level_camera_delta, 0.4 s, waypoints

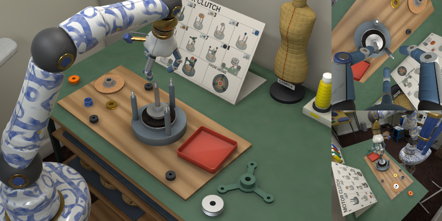R -72 842 1157, -17 95 24, 50 -13 86, 60, tips 0 -38 147, 33 19 146, -33 19 147. Base. Camera 1872, -4 66 75, 100 5 0

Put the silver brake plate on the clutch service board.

R499618500500500500501t500500500i500500500m500500500 B500500500
